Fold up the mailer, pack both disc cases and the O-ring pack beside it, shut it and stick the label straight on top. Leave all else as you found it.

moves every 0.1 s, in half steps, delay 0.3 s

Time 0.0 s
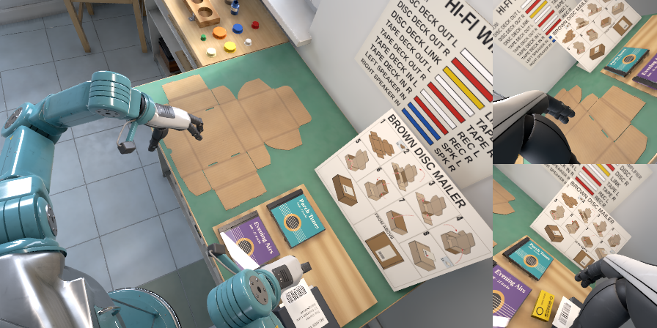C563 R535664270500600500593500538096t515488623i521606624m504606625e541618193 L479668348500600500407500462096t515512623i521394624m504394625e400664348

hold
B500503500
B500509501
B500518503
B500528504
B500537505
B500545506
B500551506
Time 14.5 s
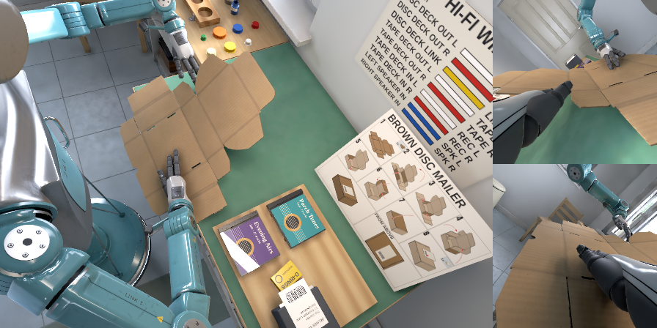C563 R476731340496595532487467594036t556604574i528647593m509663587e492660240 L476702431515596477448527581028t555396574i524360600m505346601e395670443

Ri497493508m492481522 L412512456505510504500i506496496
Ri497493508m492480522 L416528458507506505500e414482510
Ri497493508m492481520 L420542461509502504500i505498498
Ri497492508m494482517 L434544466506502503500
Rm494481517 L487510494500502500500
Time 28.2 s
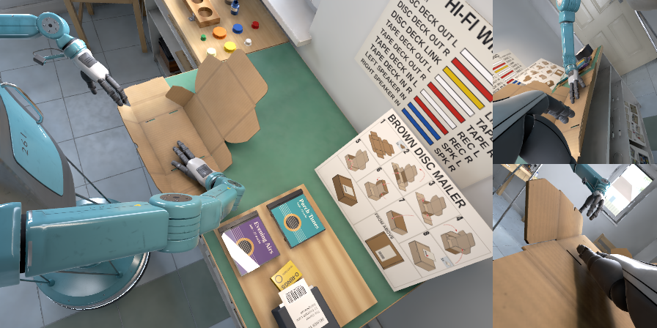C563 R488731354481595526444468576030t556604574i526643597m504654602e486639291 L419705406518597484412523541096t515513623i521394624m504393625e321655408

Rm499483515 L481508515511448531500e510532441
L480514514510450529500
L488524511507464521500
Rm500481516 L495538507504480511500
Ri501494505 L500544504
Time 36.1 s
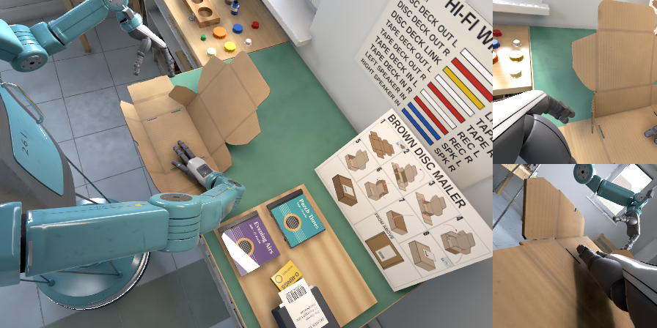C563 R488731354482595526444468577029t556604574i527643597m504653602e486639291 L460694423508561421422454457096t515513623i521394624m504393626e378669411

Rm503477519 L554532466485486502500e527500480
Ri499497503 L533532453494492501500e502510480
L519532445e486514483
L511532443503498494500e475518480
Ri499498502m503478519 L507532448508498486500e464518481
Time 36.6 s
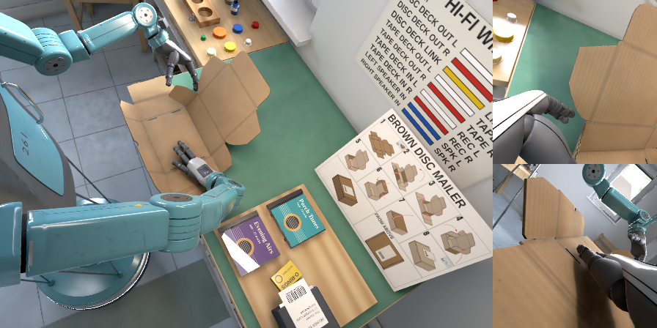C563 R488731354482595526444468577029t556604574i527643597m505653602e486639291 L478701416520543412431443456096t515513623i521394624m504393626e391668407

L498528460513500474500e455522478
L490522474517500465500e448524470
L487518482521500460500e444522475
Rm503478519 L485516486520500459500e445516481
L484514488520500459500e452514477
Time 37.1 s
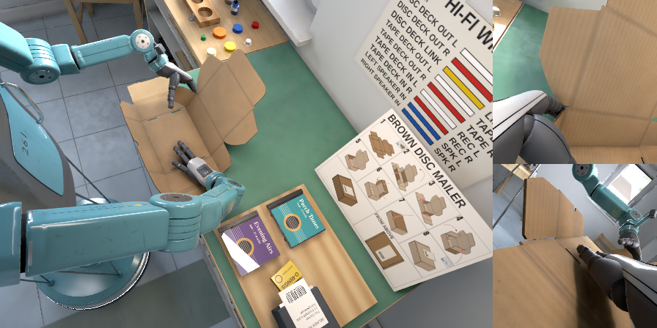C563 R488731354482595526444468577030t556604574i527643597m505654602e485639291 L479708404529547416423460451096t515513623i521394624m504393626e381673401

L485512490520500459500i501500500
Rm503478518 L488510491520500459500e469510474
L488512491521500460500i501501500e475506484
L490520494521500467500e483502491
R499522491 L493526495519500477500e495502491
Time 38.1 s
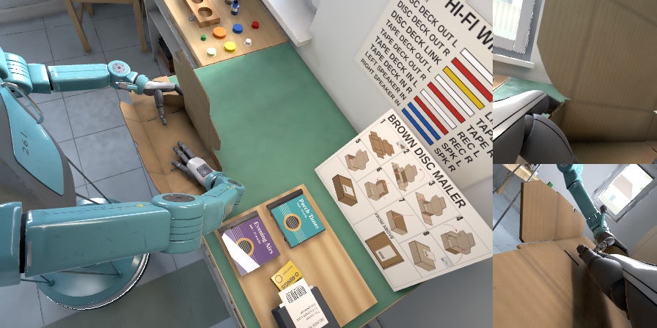C563 R488728353483596524444471577025t556604574i526642599m505647608e489635288 L475716402556549433417524449096t527512623i522397625m504393626e367677394

R553464412496518498500m499497502e515466401 Lt479500500
R556470408496520498500m498515490e507468408 Lt477501499
R557472410495518499500m498519486e500474415 Lt476501499
R564474422491518496500m498516487 Lt475501498
R577476442487518494500m499510491e502478467 L499516494508502498500t473501498
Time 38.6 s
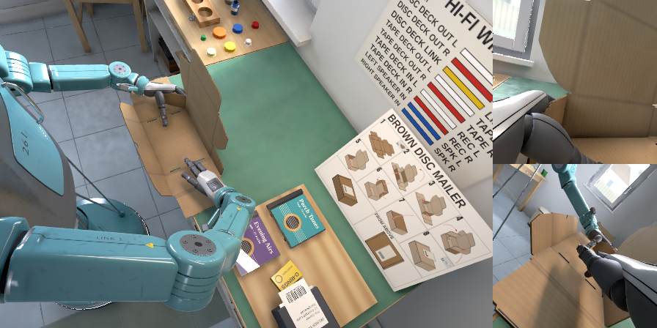C563 R500718333489597521454477586020t556604574i527644597m506633619e495625264 L475716402555549433417523449096t530512623i521394624m504393626e367676395

R589482481480514493500m499507493e507482519 Lt471500497i501498499
R596488519474512492500e510494566 Lt468500497
R570492529479506491500e507500561 Lt467500496
Re504500528 Lt465500496
R505502501 Lt466499496
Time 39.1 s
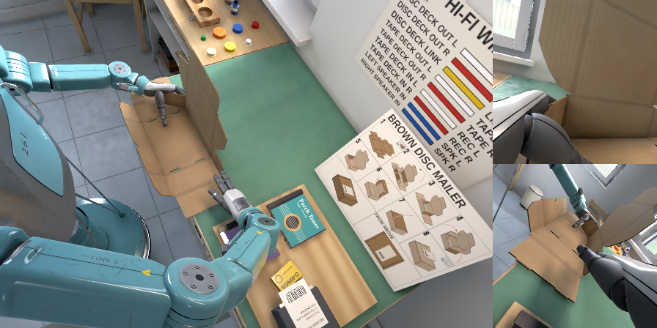C563 R522712322497600508466492594029t556604574i527643597m504653603e496620262 L475716401555549432417522449096t528512623i521395624m504393626e367676395

Lt466499496
Lt466499495
L495518496t465499495i501496498
hold
R502502503 Lt464499494
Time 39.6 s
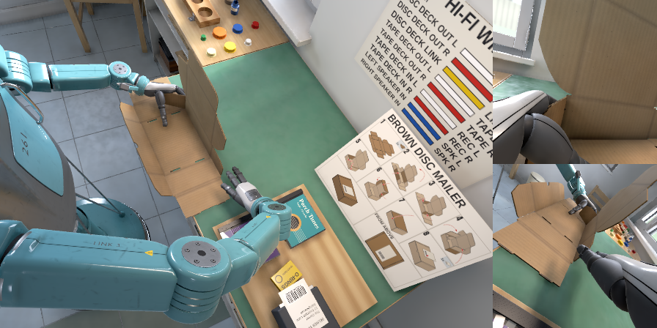C563 R525712324499600503466496594030t556604574i527643597m504654602e496620265 L475716401555549432417521448096t526513623i521396625m504393626e367676395

hold
hold
hold
R492512535 Li502496498
R482522561501502502500
R461526536504502502500 Li502496498
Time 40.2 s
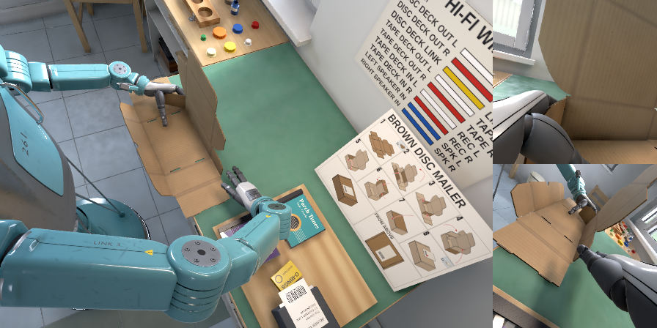C563 R525712324499600503466496594030t556604574i527643597m504654602e496620265 L475715401555548432417521448096t525513623i521395624m504393626e367676395

R441524490509502504500 Lt466499495i501496498
R427522473516504504500 Lt466499495i500495498
R419520484517508506500 Li500495497
R418516506515510505500 Lt468500495i500495497
R420514525514512504500 Li500499500
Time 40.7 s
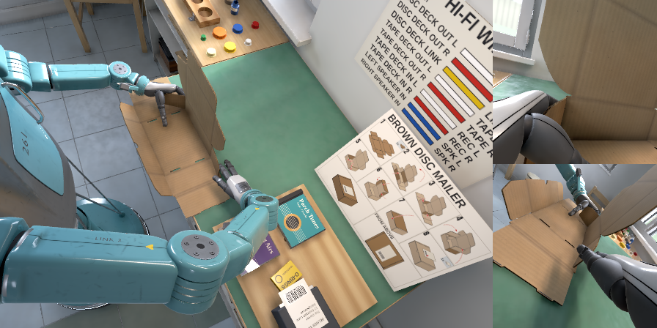C563 R517716330497600506468493594030t556604574i527644597m504654602e495623266 L475716401555548432417521448096t525513623i522395624m504393626e367676395

R425510543510520501500 Li499500500
R434504554505528501500
R450502566501532502500 Lt467500495i500501501
R468502560500530500500m502501499 Lt467500495
R496498500500508500500 Lt466499494i500502501
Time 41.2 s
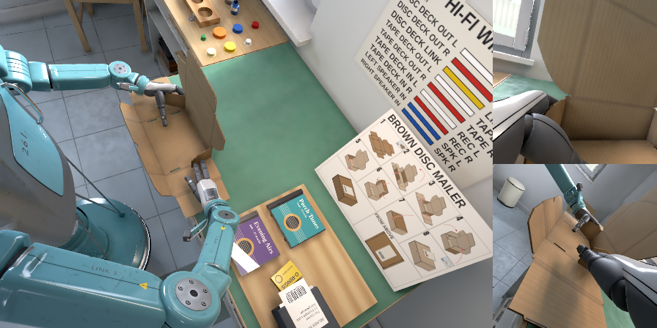C563 R494720334497598520483479596029t556604574i527643597m503653602e492629253 L475715401555549432417521449096t524513623i521393624m504393626e367676396

R517494433500482500500m501501498 Lt465499494
R529492394500468500500m500501498
R523492388500464500500m499500500 Lt467499494
R511490390500464500500m499499501
R495490392498466501500
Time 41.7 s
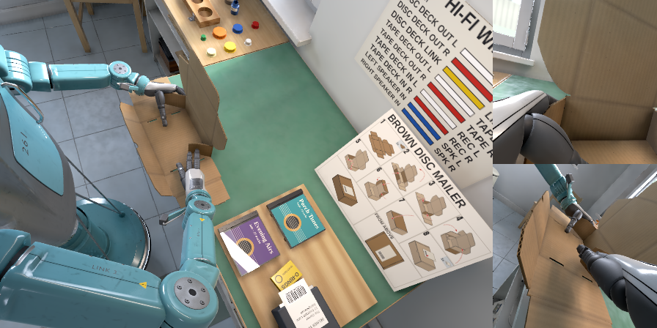C563 R491719333497598521489479597030t556604574i527643597m505654601e491627248 L476715401555549432417521448096t524513623i521394624m504393626e367676396

R467494403498470501500
R441500418498474501500 Lt468499495
R421510444498478501500 Lt469499495
R419518471498484501500 Lt470499496i501501501
R436532514498490501500
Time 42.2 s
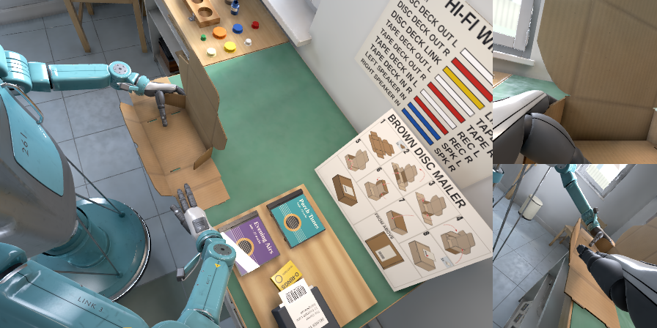C563 R490717308492598520463479590029t556604574i527643597m504653602e487622235 L476715401555549432417521448096t524513623i521394624m504393626e367676395

R465540548 Lt471500496
R509520560 Lt472500496
R546490552500498500500 Lt473500497
R560472553500496500500 Li500499500
R555468560500492500500 Lt474500497
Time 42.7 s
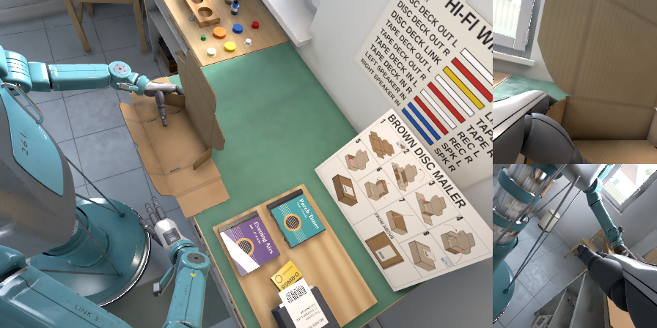C563 R473724306489598518451479585029t556604574i527643597m504653602e486626236 L475716401555549432417522448096t526513623i522396625m504393626e367676395

R536472574500490500500 Li500498500
R516480583500488500500
R488496583500488500500m498501499
R472508567500490500500
R498510513503504501500 Lt474501497
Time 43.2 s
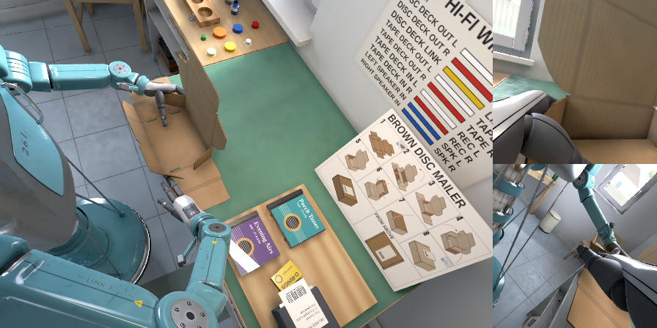C563 R484718320489598517447479582029t556604574i527643597m506652603e492624248 L475716401555549432417522449096t527513623i522394624m504393626e367676396

R540504456506522503500m499501499
R556504421507530505500 Lt474501497i499500500
R550508414509532504500m500501500
R522520414511536503500m501500500 Lt475501497
R496532412514542504500
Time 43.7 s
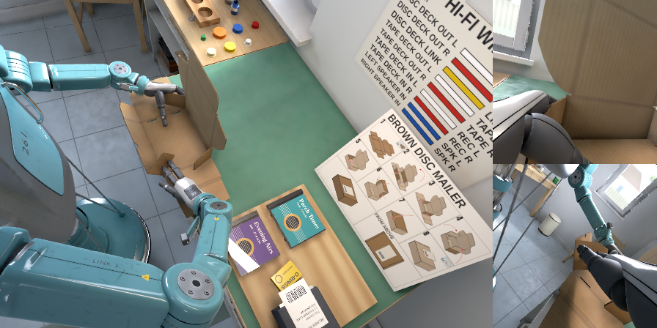C563 R486718326488597520450476583029t556604574i527643597m504653602e491627249 L475716401555549432417522449096t527513623i522394624m504393626e367676396

R479538411514542504500 Lt475501497
R476542410514542504500 L495518496
R472542412515542503500 Li501501500
R473540416514540501500
R482526445507524500500 Lt476502497
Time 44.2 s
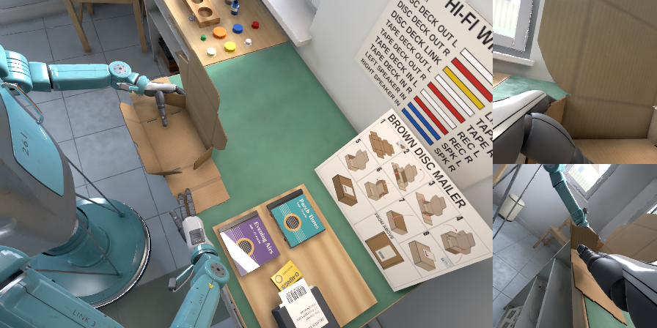C563 R489723305493594533479466592029t556604574i527643597m504653602e479632229 L475716401555549432417522449096t527513623i521394624m504393626e367676395

hold
R501502502500502500500 Lt477503497
R499502503 Lt478503498i500501501
hold
Lt479503498
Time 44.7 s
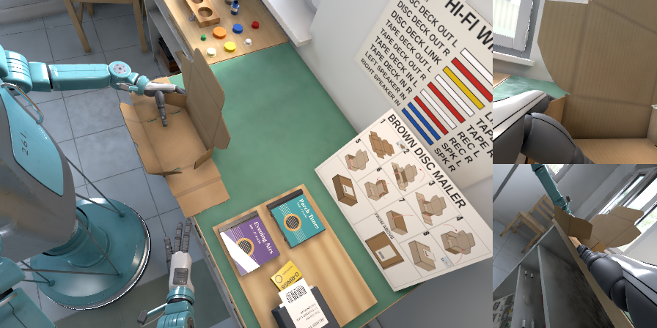C563 R485730289502591542504458591029t556604574i527643597m504653602e466636218 L475716401555549432417522449096t528512623i521394624m504393626e367676395

Lt480503497i500501500
Li500501500
Rt505497501i499499500 Lt478503498
Rt525476511i498496504m500496503 Lt476503497
Rt528443527i496491507m500491505 Lt478504498
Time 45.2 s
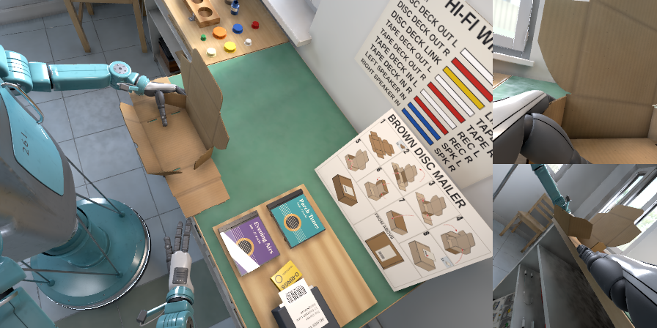C563 R485730290502591542504458591029t556604574i527643597m504653602e466637218 L475716401555550433417523449096t529513623i521394624m504393626e367676395

Rt506411538i495489508m500486505 Lt480505497i500501500
Rt462397530i496491506m500482503 Li500503501
Rt435415510 Li500504501
R500500500t447446494 Lt479505497i500506502
Rt470473489 Lt479505497i500506502
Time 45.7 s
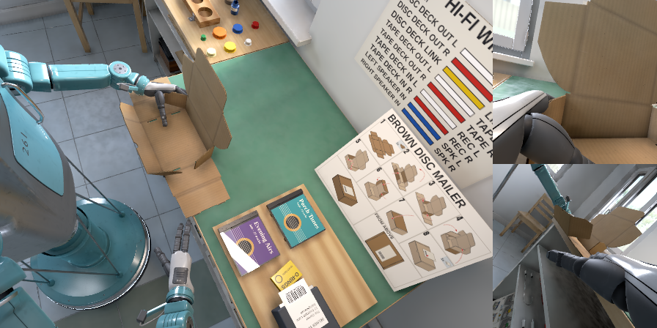C563 R485730290502591542504458591085t579537608i522633605m504641608e466637218 L475716401555550433417523449096t529512623i521395624m504393626e367676395

Rt490488492 Lt478505497i500506502
Rt495495495
Rt498499497 Li500503500
Rt498500499 Lt477506497
Li500501500
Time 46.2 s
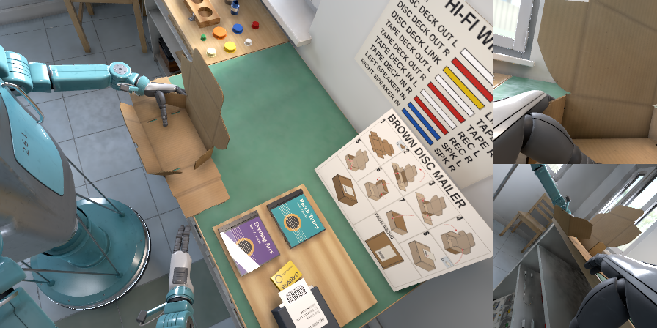C563 R485730290502591542504458591096t518465609i521630607m504631608e466637218 L475716401555549433417523449096t529513623i521400626m504393626e368676395

R501524502 Lt476506497i500502501
R501556502 Lt475505496i500503501
R498566501 Lt473505496
R498554501 Li500502500
R500530516
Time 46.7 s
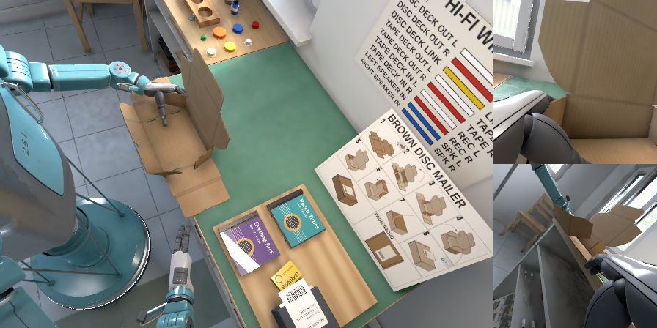C563 R485734290502591542504458591096t515464606i521630607m504631608e466641220 L475716402555549433417523449096t529513622i521403626m504393626e367676395

R496510537
R494498550e512506516
R493496552t500501501i500498501m500498501e511504515 Lt473504496
R491476544500504500500t500502502
R487450533500510500500t500500501i500499501m500499501
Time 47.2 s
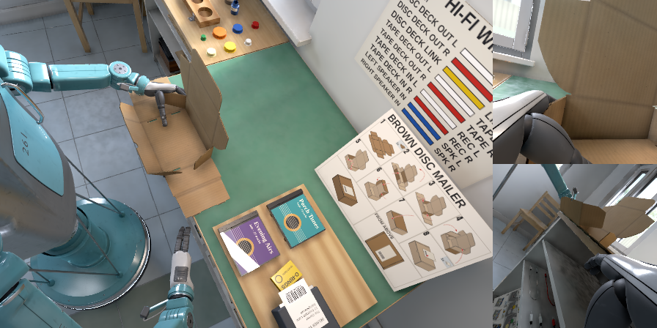C563 R484743295502591542504458591096t515464606i521630607m504631608e466648227 L475716401555549433417522449096t528514623i520405626m504393626e367676395

R486432520500516500500t500504504i500496504m500495504 Li501501501
R487428514500518500500t500504504m500495504 Lt473503496
R491426512500520500500t500504504i500495504m500495504
R492426514501522502500t500505504i500494505m499496504 Li500499499
R493432520501518502500t500508506i500495504m499496504 Li500498499
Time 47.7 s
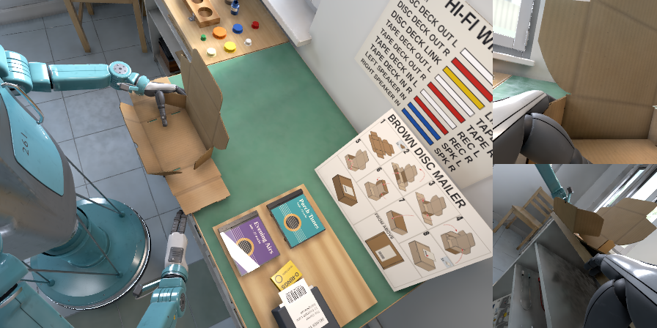C563 R481734303505591542510458590096t515465608i521628609m505628610e464644222 L475716401555549433417522449096t528513623i521404626m504393626e367676395

R498442529498514501500t500504502i500494504m500495503 Lt474503497
R504448535497512499500t500506503i500494504m500495504 Li500501501
R504450535497512499500t500507503i500494504m500495503 Lt475503497
R504450535496512500500t500508504m500496503 Lt476503497
R504450535496514500500t500507504i501495503m500494503 Lt474502497i501502500
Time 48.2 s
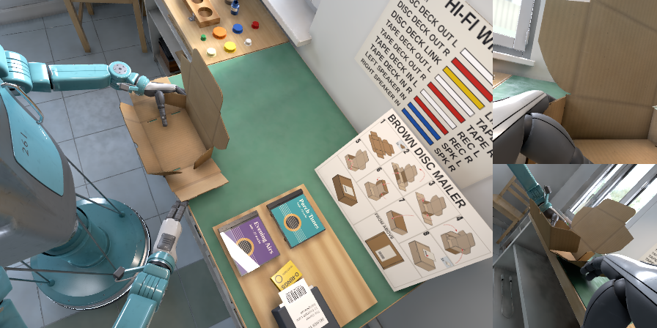C563 R479715309511592539526460588096t515474615i521619616m504618618e448644211 L475716401555549432417522449096t528513623i521402626m504393626e367676395

R504456535497512502500t500506504i501496503m500495503 Lt471502496i501500499
R501462538497508502500t500506504i500495503m500495503e468546537 Lt469502496i501499499
R500466544497506502500i500496503m500491503e475548544 Li501500500
R498468545496506500500t501506502i500494502m500495502e483546547 Li500502501
R495470547496506500500t500505502i500491502m500491501
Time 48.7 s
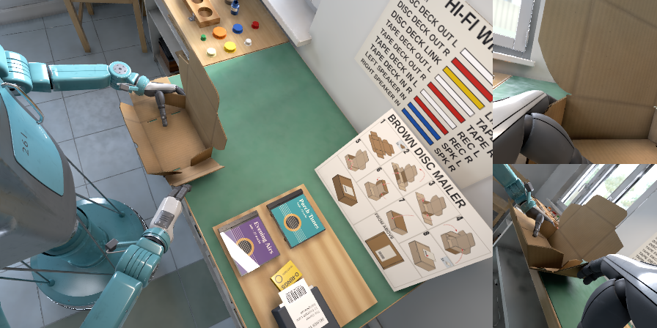C563 R479703317514593534535463586096t515483621i521611621m504611622e437653215 L475716401555549433417522449096t527513623i521402626m504393626e367676395

R492472551493506504500t500504501i500492501 Li500503501
R486472556491508505500t500508500i500494500m500495500 Lt473502496
R479474560491508505500t500505500m500495500 Lt472502496i500501500
R469478562495508503500t500503500 Lt468501496
R460484562498510501500t500501500i501500500m500499500 Li500501500
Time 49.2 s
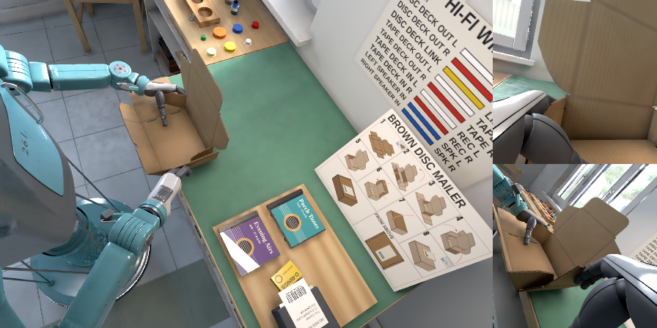C563 R478694329514595528542469585092t515491624i520597625m504600625e432668233 L475716401555549432417522448096t526514623i521402626m504393626e367676395

R453496555507512496500t500501500i501501500m500501500 Li500502501
R453510543515514489500t500499500i501503500m500502500
R467514526515510489500i501505500m500502500e450498497 Lt467500496
R484508512t500498500e522494474 Lt467499495i500501500
R498506504502500499500i501503500e571490464 Lt466499495
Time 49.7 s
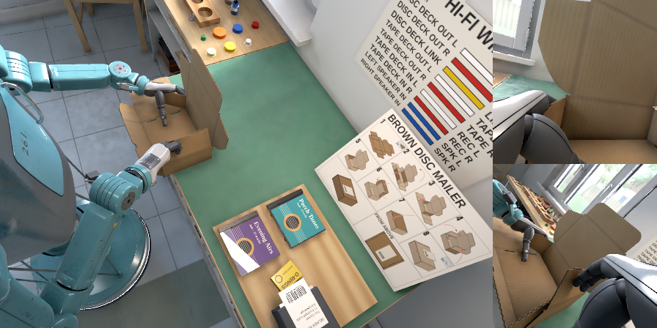C563 R468690344517595527550468580083t515497625i520594625m504597625e419676249 L475716401555549432417522448096t526514622i521402626m504393626e367676395

Ri502502500e586486469 Lt466499495i501500500
R501502502i502503500e586482473 Lt468499496
Re588478480 Li501500500
Re586474485
R493508508505504497500t500497500i502504499m500503500e544488496 Lt467499496
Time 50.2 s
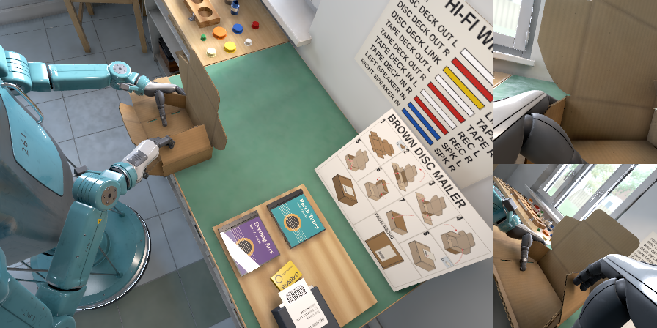C563 R465691347522592531552462577088t515495624i520598625m504598625e433673243 L475715401555549432417521448096t525513623i521401626m504393626e367676395

R476518523515510489500i502505499e470512508 Lt464498495
R464530534522514485500m500503500 L495518496512502493500t464498494
R466542541524516482500 L494516497516502491500t463497494i500501500
R487542542 L495516499519502489500t463497494e499504487
R519526537500500500500i501498501 L496516498521502488500e498502489
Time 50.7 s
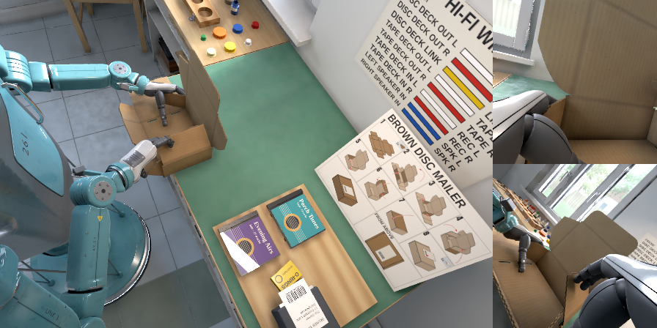C563 R462693349528589537554454571095t515492624i521604625m504601625e435673242 L475716401555549432417522449096t525513623i521401626m504393626e367676395

R547514533487496510500 L496516498523502487500i501503501e500504484
R556512530481494515500t500505501i499500500m500497500 L497516499523502487500t464497494i501503501
R546516524477492520500t499510502i498499500m500496500 L497516499521502488500i501504501
R529522514472494523500t499508502i499499500m500497501 Li501503501
R515528505472502523500t499507501i499497501m500496501 Lt464497495
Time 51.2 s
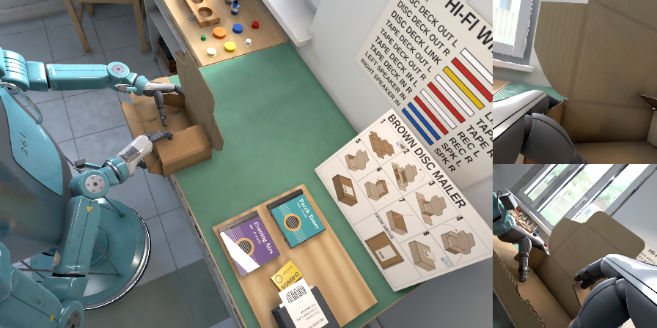C563 R463700358533586540555448566096t516491624i523604625m504602625e431675250 L475714401557550435418528449096t525513623i520402626m504393626e366676396

R510534501475514521500
R510538497479524519500t499502500i500502499m500498500 L495520499514504492500t465496495i502501500
R509538495484532516500i500503499e480508541 Lt465496496
R506528494488528511500t500495499m500502500
R502516496t500492498i500503499m499504500 Lt466496496i502501500
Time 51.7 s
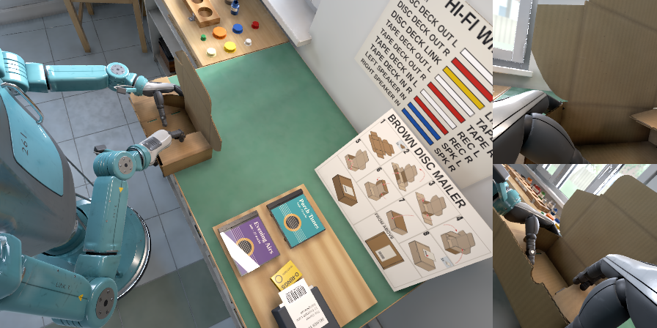C563 R469707360515597518565477572084t515500626i521600626m504599625e442676263 L475714401559551437419531450096t526514622i520402626m504393626e365676395

Rt500493499m499504500
hold
Lt466497496i501502501
R502502499498496501500 Li501503501
R500506479498476501500m498501500 Li501504501
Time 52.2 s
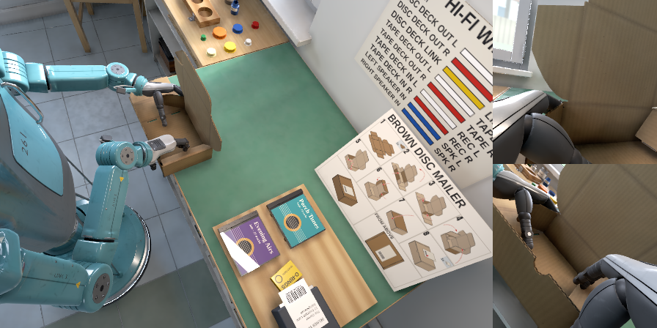C563 R470711359511599509576486563093t515492624i521599626m505602625e440677266 L475714401559551437419532451096t526513623i521402626m504393626e365676395

R499510462498452504500t500502500m499498500
R505508460496440505500t500503501m499497501 Li501504501
R514504471495436503500t500512503i500497501m500492501 Lt467497496i501504501
R521502484495438503500t501527502i500487502m500487501
R522502490496440505500t501526502i500487502 Li500505501
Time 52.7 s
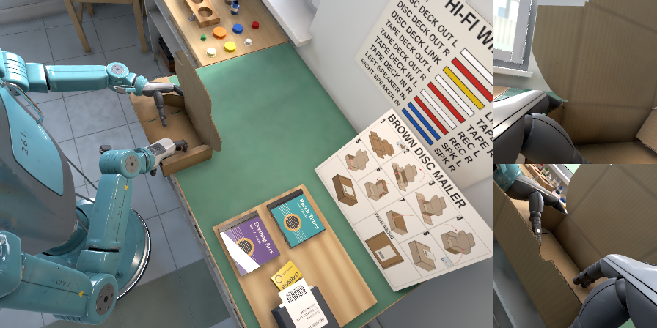C563 R469712355509599510564487576095t515492624i521599626m504606625e445674259 L475714401559551437419532450096t526513623i521403626m504393626e366676395

R523502496498446504500t500513500i500494501m500492501
R522502499497450502500t500498499i500502499
R519502501498456501500i500502499m500497500 Lt468496497
R518502503498462501500t500497499i500500499m500497500 Li501504501
R516502504498466501500t500500499i500498500m500496500
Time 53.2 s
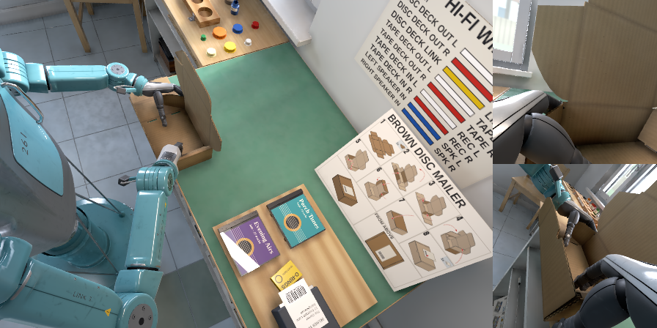C563 R474712351501600509511491599059t516518627i521588628m504596626e470659251 L475714401559551437419532450096t527514623i521404626m504393626e366676395

R514502508498470501500t500503499i500496500m500495500 Lt469496497i501505501
R512502509498472501500t500504499i500495499m500494500
R509502508498474501500t500506498i500493498m500492499e522482526 Lt469496498
R507504508498476501500t500508498i500490498m500490499 Lt469496498
R505504509497480499500t500509498i500489499m500490499 Lt470496498
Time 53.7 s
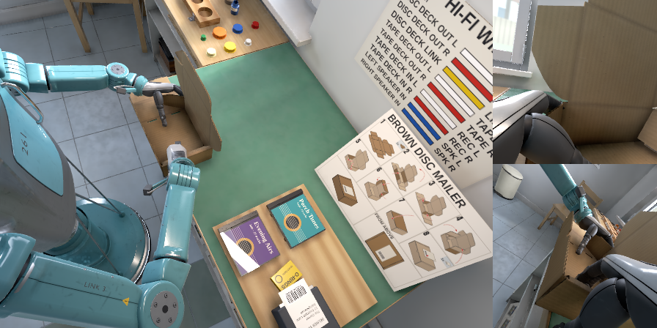C563 R477713352498600508478492597059t516516626i521588627m505591626e479651256 L475714401559551437419532451096t527514623i521405626m504393626e366676395

R505502509500482500500t500509498i500489499m500490499 L496518498t471496498
R504502507500484500500t500509498i500489498m500491499 Lt469496498
R505502504500488500500t500507499i500490499m500491500 Lt468495498
R504502500500490500500t500507499i499490499m500492500 Lt467495498
R505502497500494500500t500507499i499491499m500494500 Li500505501
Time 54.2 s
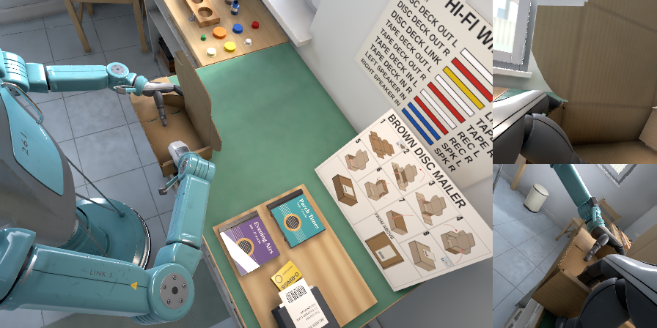C563 R478713354497600507459493591035t516528623i521577625m505579624e482650262 L475714401559551437419533451096t528514622i521405626m504393626e366676395

R507502496500496500500t500509498i500490498m500494499
R506502494t500510497i500490498m500493499 Lt468495498
R508504491t500511497i500488498 Lt467494498
R509504488t500511496i499487497m500492498 Lt466494497
R511504487t500511496i499485496m500490497
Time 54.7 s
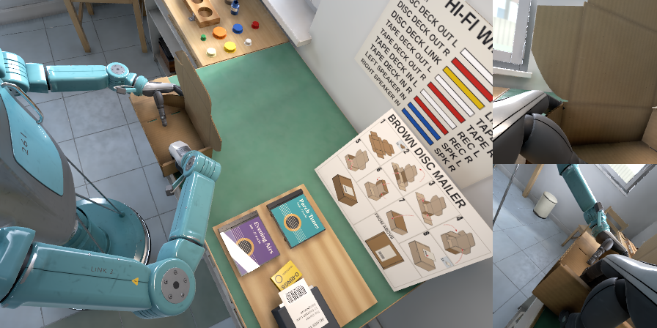C563 R479713354497600507453492588022t516534622i521571625m505571625e482649263 L475714401559551437419533451096t527514622i521405626m504393626e366676395

R509506488497500499500t500511496i499483496 Lt467494497
Rt500511496i500483495 Lt466493497
Rt501512495i500482495m500488496
Rt501513495 Lt467493497
Rt501514495i499481495
